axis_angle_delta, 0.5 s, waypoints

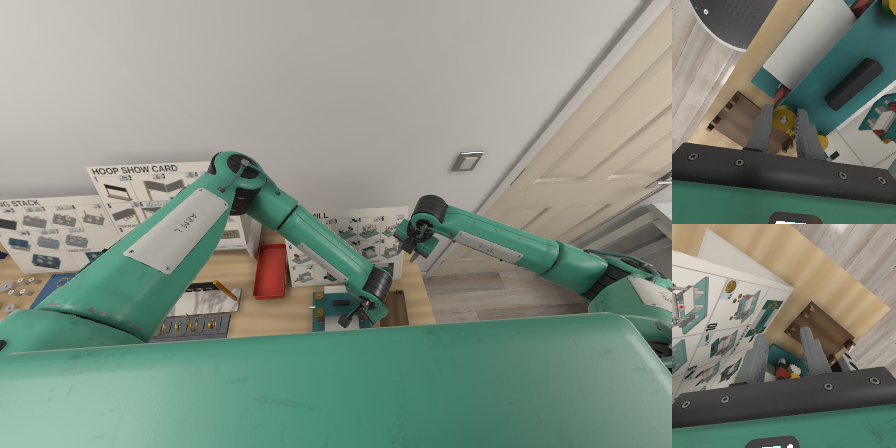R 447 -250 200, 0 1 -100, -72 -70 0, 37. L 303 -103 123, -1 0 -100, 87 49 0, 25. Base. Camera 127 -5 839, 58 -4 -82, -6 -100 0

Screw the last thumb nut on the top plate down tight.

right position: 0.0 -0.1 0.0
left position: 0.2 -0.4 0.1; rotation: -0.10 -0.03 0.99 7.3; gripper: 3.6
base: 0.0 0.0 0.0
